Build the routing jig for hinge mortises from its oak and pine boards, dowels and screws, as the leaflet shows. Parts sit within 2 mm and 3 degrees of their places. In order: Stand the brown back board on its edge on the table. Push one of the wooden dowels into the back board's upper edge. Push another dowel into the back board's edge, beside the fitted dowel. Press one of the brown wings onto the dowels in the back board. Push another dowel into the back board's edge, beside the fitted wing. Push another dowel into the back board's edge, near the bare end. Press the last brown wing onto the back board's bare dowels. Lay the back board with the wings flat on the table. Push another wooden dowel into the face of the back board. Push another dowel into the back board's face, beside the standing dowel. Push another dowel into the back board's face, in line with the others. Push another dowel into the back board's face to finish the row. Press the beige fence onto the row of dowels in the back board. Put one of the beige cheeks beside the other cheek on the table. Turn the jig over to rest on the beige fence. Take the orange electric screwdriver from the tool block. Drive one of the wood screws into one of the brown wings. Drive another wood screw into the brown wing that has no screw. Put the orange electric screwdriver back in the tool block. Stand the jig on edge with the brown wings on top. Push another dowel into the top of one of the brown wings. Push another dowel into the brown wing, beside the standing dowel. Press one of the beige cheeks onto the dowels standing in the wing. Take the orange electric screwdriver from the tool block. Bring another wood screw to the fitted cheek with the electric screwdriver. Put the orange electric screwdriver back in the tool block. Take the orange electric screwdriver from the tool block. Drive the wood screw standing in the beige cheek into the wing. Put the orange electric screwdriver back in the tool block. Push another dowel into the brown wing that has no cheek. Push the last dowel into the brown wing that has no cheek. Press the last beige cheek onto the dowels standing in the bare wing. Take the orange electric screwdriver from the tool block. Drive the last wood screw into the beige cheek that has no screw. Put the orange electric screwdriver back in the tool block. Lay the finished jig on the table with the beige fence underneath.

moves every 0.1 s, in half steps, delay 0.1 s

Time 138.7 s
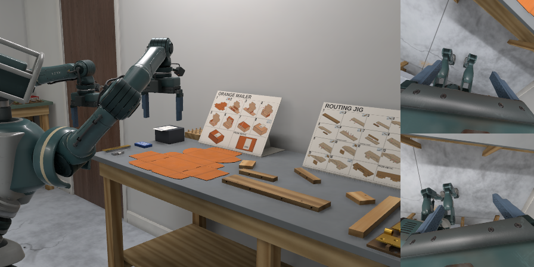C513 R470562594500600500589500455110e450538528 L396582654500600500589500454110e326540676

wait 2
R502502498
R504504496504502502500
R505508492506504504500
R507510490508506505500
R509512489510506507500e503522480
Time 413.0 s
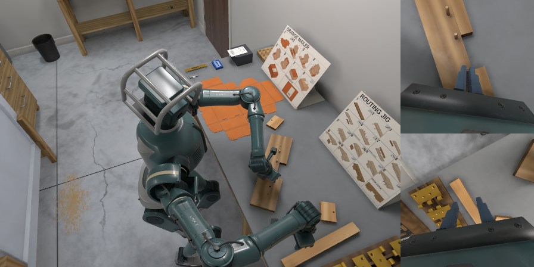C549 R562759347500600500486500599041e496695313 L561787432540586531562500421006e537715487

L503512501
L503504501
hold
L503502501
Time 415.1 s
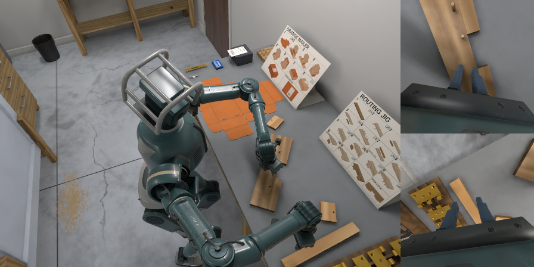C549 R563759347500600500486500599041e496695313 L558783435521597516562499421020e537715500

L500518500
L500520500
L500528500
L500532500
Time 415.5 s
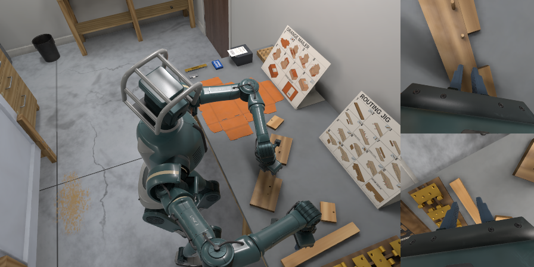C549 R563758347500600500486500599041e496695313 L558784435522596515562498421020e537716500

L501534502
L501532502
L501518502502500506500
L501506502
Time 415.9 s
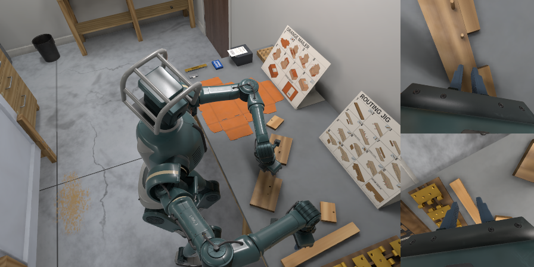C549 R562758347500600500486500599041e496695313 L558785435523596515562498421019e537716500

L500504500
hold
hold
hold
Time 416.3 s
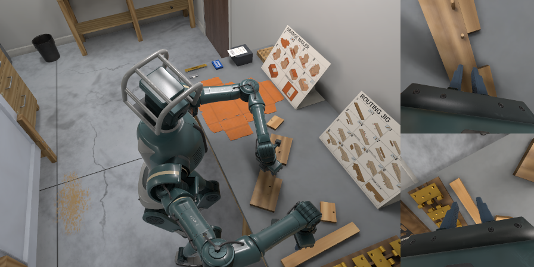C549 R563759346500600500486500599041e496695313 L558784435521596516562499421020e537716499

L501478502
L501452502
L500428500
L498424501
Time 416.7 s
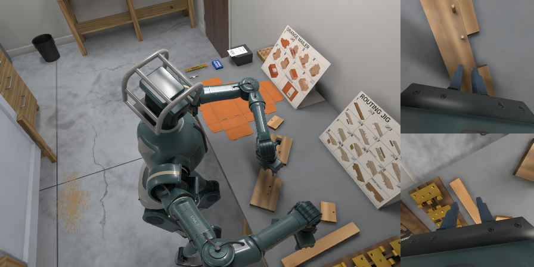C549 R563759346500600500486500599041e496695313 L559780435521597516562500421020e537713500

L500432500
L500448500
L500470500
hold
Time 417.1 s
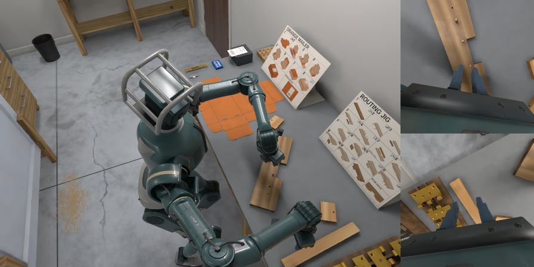C549 R563759346500600500486500599041e496695313 L558767436521597516562500421020e536706501

hold
hold
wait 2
L499502498
hold
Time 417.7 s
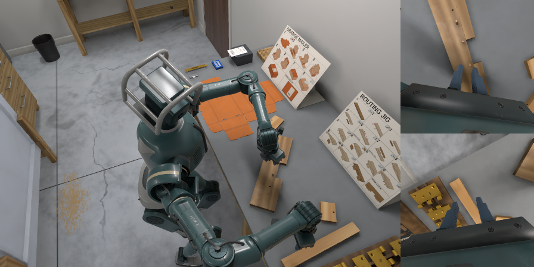C549 R563759346500600500486500599041e496695313 L558764436521597516562500421020e536705501

hold
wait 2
B499502499
B497503499
B496505499
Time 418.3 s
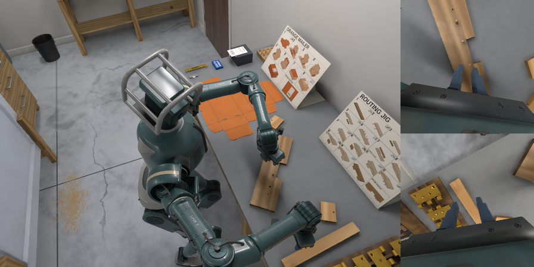C549 R562759347500600500486499599041e496695313 L558765435521597516562500421020e536705501

B495506498
B493508497
B492510496
B491512496
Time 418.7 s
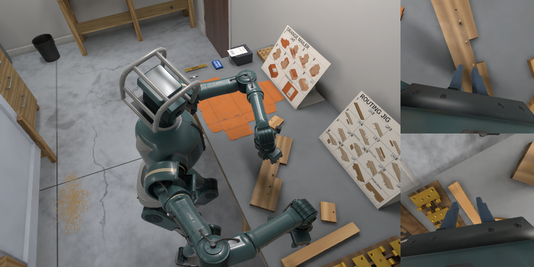C549 R560759348499600500487499599041e493695316 L556765437521597516561500421020e535705503

B490513496
B488515496
L500500500 B487516495
B485518494
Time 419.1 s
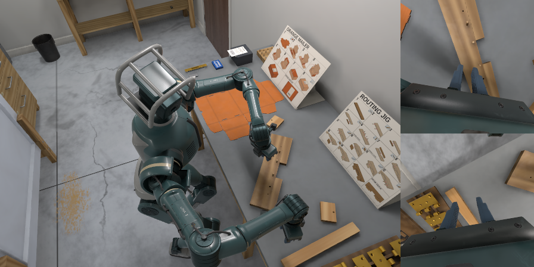C549 R554759353500600501488499599041e488695321 L551765442521597516560500420020e531705507

B484519493
B483521493
B483522492
B481524492
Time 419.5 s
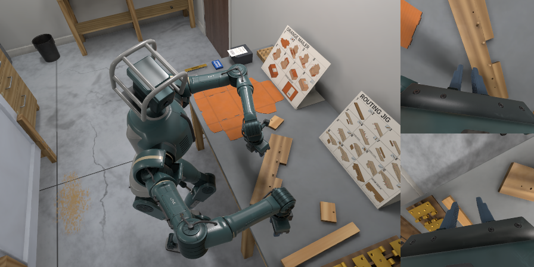C549 R547759359500600500490499599041e479695328 L546765448521597515559500419020e526705514

B480526491
B478527491
B478528491
B477529491
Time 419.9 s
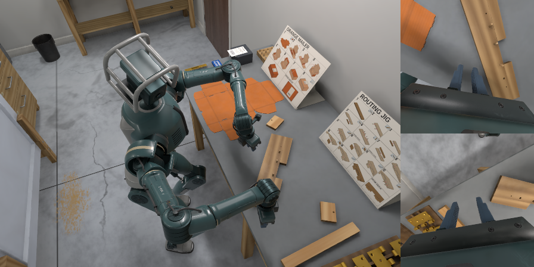C549 R536759367500600500493500600041e468695338 L538765456522597515557500418020e520705523

B476530490
B475531489
B474532489
B473534489
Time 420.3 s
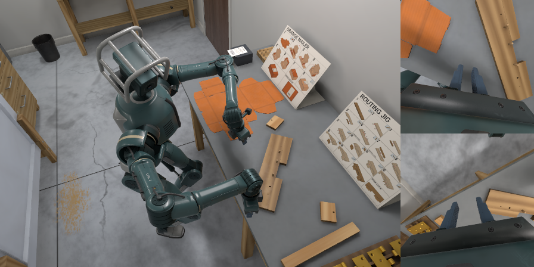C549 R523759379500600501496499600041e455695350 L527765467522597514554500416020e513705533

B472535488
B471536488
B471537488
B471537488
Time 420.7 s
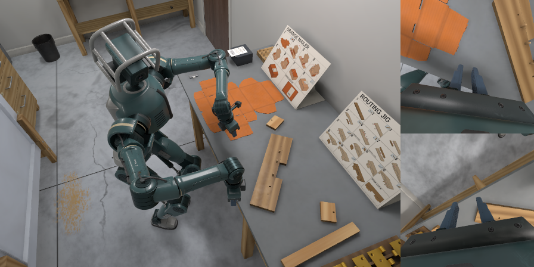C549 R511759390500600500499500600041e441695365 L518765478523597513551500414020e504705546

B470538487
B469539487
B468540486
B468541486
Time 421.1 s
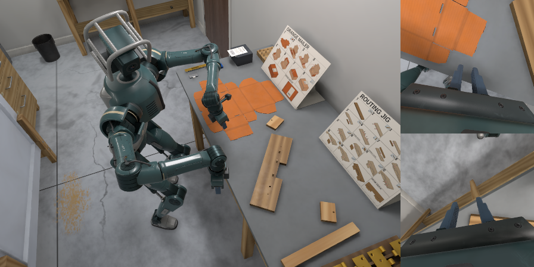C549 R495759405500600501503499600041e426695381 L506765494523597512548500412020e496705560

B468541487
B467541487
B467542486
B467542485
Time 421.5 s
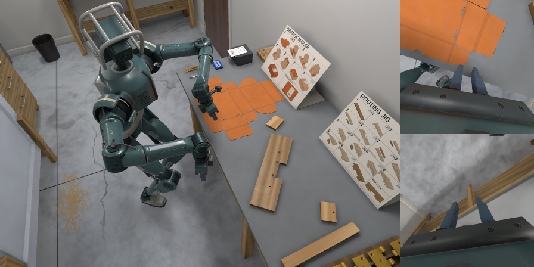C549 R481759421500600500507500600041e411695400 L495765509524597511544500410020e488705576

B467543485
B466542486
B466542486
B466543486
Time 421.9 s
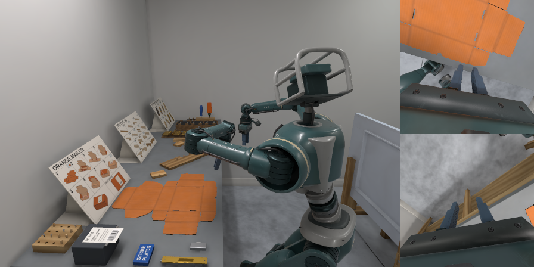C518 R569638613500600499451500413041e642574602 L519644539474597500498500600020e497584476

B466543486
B466543486
B466543485
B466543486
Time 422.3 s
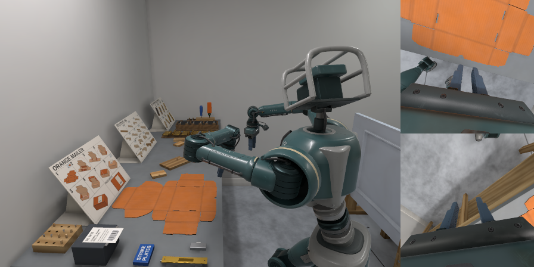C518 R575638591500600499448500415041e647574578 L522644519474597501502500600020e498584457

B466543486
B467542486
B467542486
B468541486
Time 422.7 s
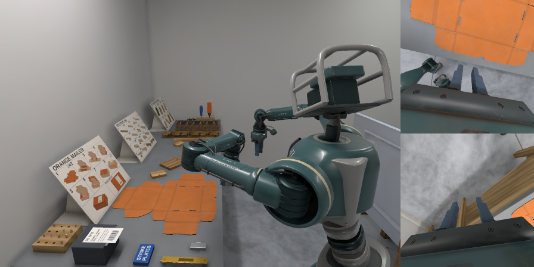C518 R580638572500600499445500417041e651574553 L524644502474597502506500600020e497584439

B468540486
B468539487
B468539487
B469539487
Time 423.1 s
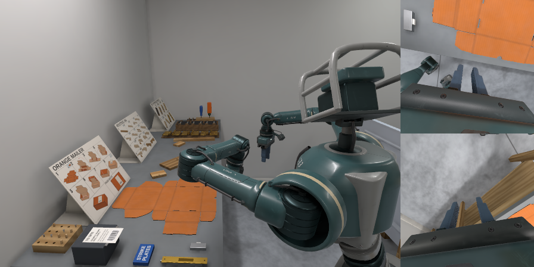C518 R584638551500600499441500419041e655574529 L525644484474597503510500599020e496584422

B471538487
B471537488
B471536488
B472535489
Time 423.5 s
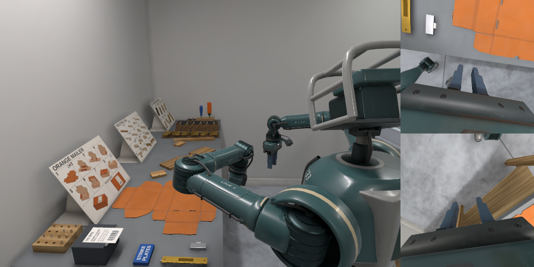C518 R587638529500600499438500422041e657574507 L526644465474597504514500599020e494584405

B473535489
B474533489
B475532489
B476530489
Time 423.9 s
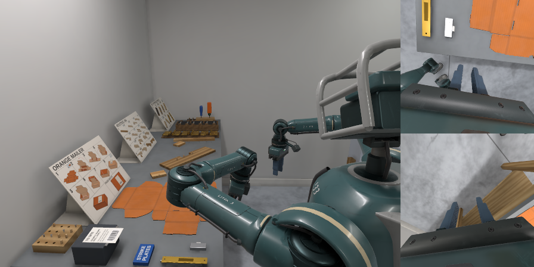C518 R589638512500600499435500424041e658574487 L526644449474597505517500598020e492584391

B476529490
B477528491
B479527491
B480526491
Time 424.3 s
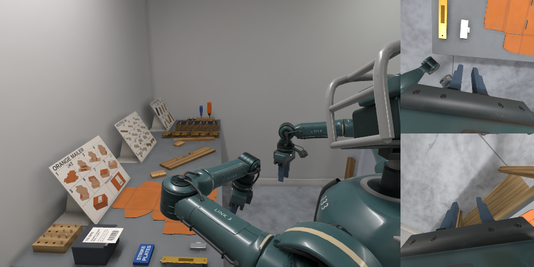C518 R590638498500600499434500425041e659574469 L526644437474597505520500598020e490584378

B481524492
B481523493
B483521493
B484520493
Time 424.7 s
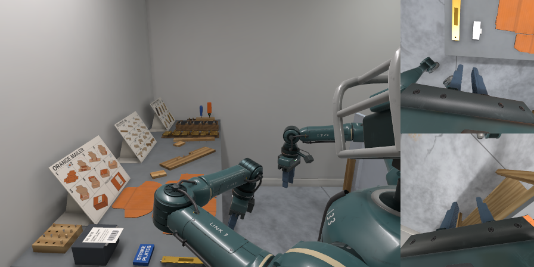C518 R591638485500600499432500427041e659574455 L525644426475597506522500597020e488584368

B485518494
B486517494
B488515495
B489514495
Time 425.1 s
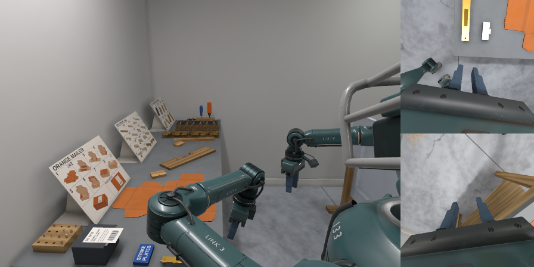C518 R592638474500600499430500428041e659574444 L524644416475597507524500597020e486584360

B491512496
B492510497
B493508497
B494507498
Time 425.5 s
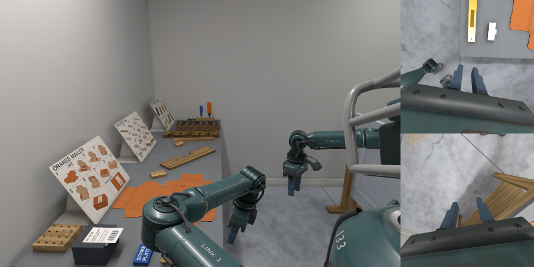C518 R591638469500600500430500429041e658574436 L523644412475597507525500597020e485584355

B496506498
B497504499
hold
B500501499
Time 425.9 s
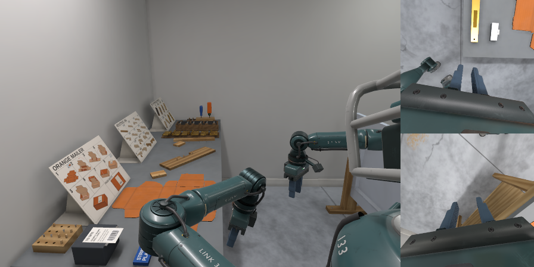C518 R591638466500600499429500429041e658574433 L523644409475597507526500597020e484584352

B503504498
B507509497
B512513496
B516518494
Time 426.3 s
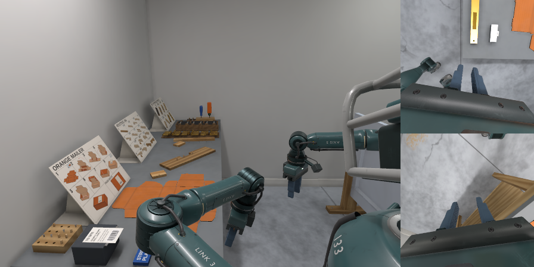C518 R590638466500600499429499430041e657574433 L521644410475596507526500596020e482584353

B519522492
B522526491
B525528490
B528531489
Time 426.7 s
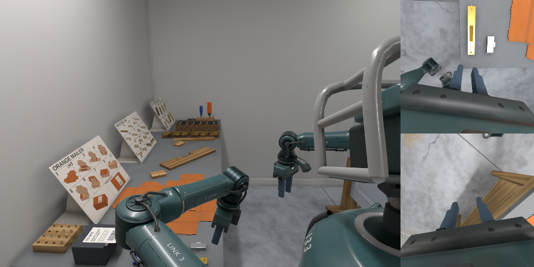C518 R582638467500600499427499431041e647574432 L512644412475597508528500596020e471584356

B530534488
B532536487
B533537487
B534538486
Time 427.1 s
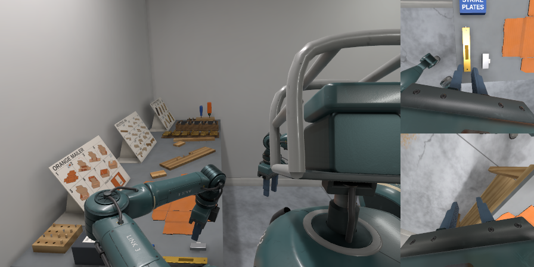C518 R566638470500600500425500434041e633574432 L494644417475597509532500595020e454584362

B534539486
B534539486
B533537487
B533536487
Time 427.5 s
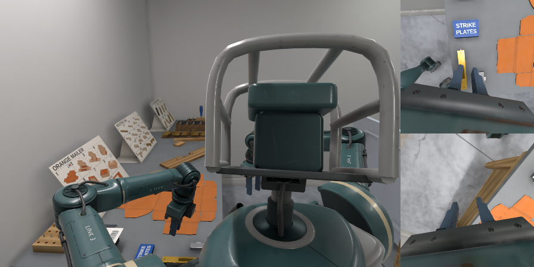C518 R551638473500600499422500437041e616574433 L477644423476597510536500593020e434584370

B531535488
B529533488
B526530489
B523526491
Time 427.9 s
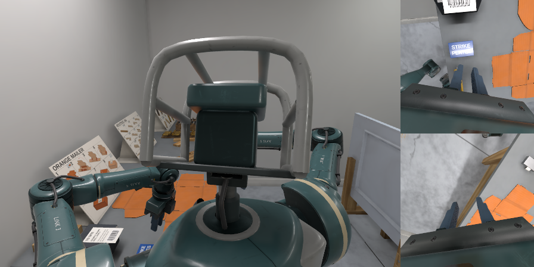C518 R537638476500600499420500440041e600574434 L461644429476597510539500592020e416584378

B520523492
B517519493
B513515495
B509511496
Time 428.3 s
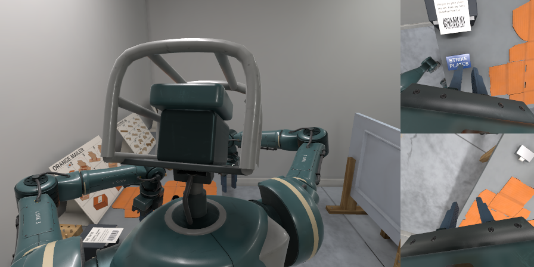C518 R528638478500600499418500442041e589574435 L451644433476597511541500591020e405584383

B506506498
hold
hold
hold
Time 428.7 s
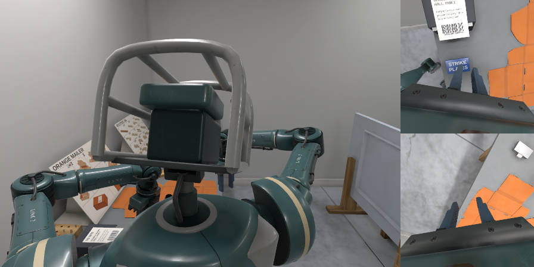C518 R526638479500600499418500442041e586574435 L449644435476597511542500591020e401584385

hold
hold
hold
L473500506501504501500
L443500516504510502500
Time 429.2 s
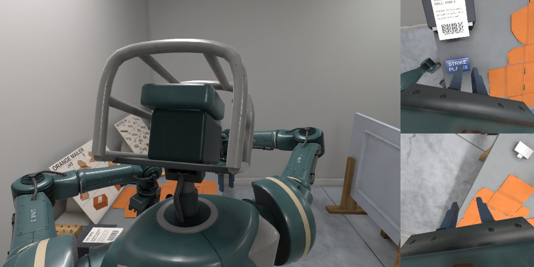C518 R526638479500600499418500442041e586574435 L449644435476597511542500591020e401584385

L416502525504516502500
L402502527506518503500
L395502528507518504500
L390502530506518506500
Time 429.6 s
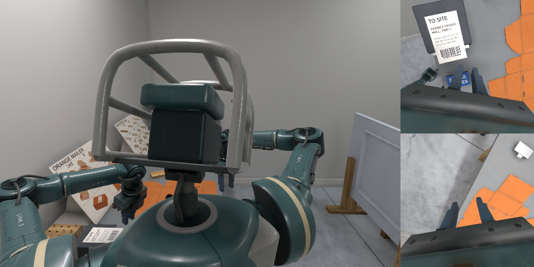C518 R526638479500600499418500442041e586574435 L436644438476596515549498587020e392585378

L390502530506520506500
L389502531506520506500
L390502530506520506500
L390500530507518507500
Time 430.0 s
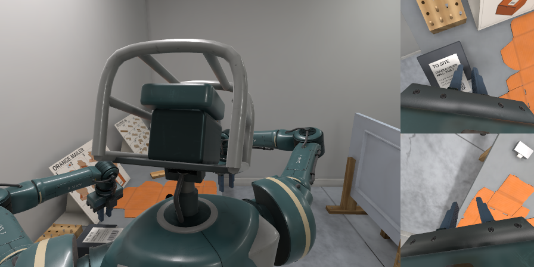C518 R526638479500600499418499442041e586574435 L410645445476594524563497578020e383586369

L390500530507518507500
L390500530507518507500
L390502530507520507500
L392502528507520507500
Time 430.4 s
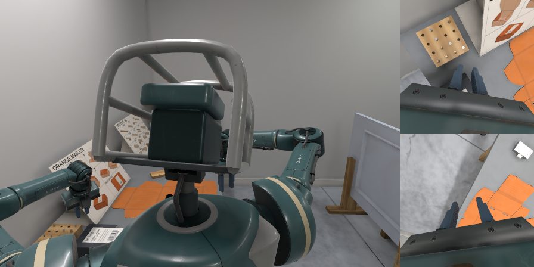C518 R526638479500600499418500442041e586574435 L387645451475592531573497569020e378588363

L392502528507518507500
L393502530508518509500
L409520526505516509500
L430540522505514509500
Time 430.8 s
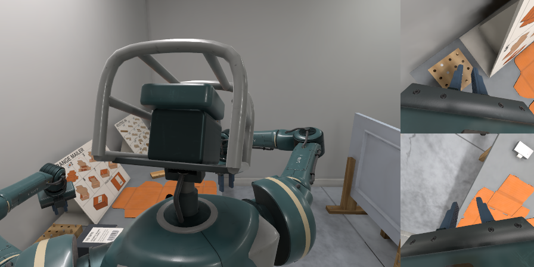C518 R526638479500600499418500442041e586574435 L364645457475589539582498558020e377591361

L461550515504512507500
L484548507504508504500
L500530503
L501512501
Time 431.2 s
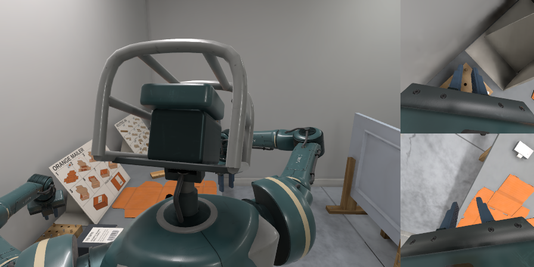C518 R526638479500600499418500442041e586574435 L354654460475587543586500551020e378597362

hold
hold
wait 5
L503514500
L504528502
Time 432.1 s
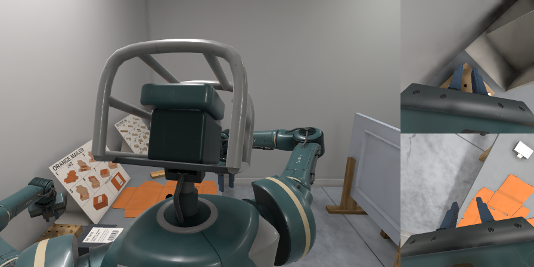C518 R526638479500600499418500442041e586574435 L354656460475586543586500550020e378598362

L501536501499500499500
L500530500
L500518500
hold
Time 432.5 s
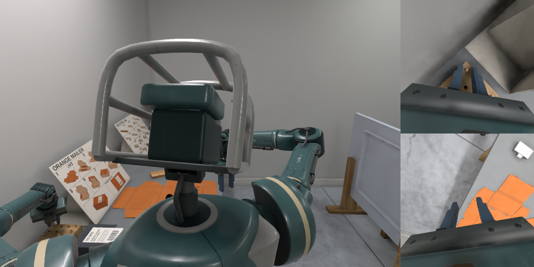C518 R526638479500600499418500442041e586574435 L354662460475587543586500550020e379600363

hold
L500500500500500500480
hold
hold
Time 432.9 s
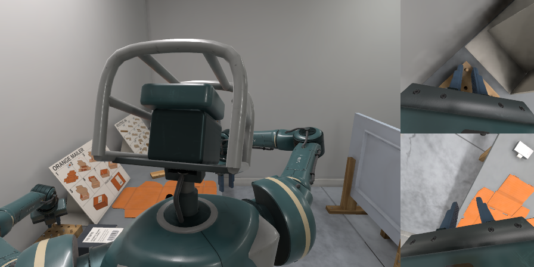C518 R526638479500600499418500442041e586574435 L354663460475587543586500550016e379601363

hold
hold
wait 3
L500478500
L500452500
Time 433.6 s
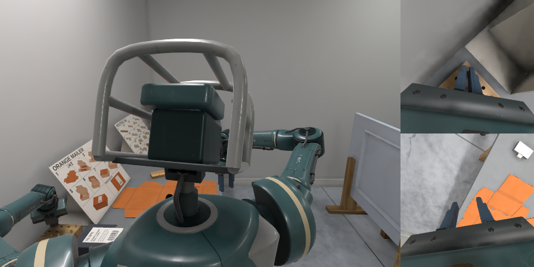C518 R526638479500600499418500442041e586574435 L354663460475587543586500550006e379601363

L501426499
L501414499
L500406500
L500406500
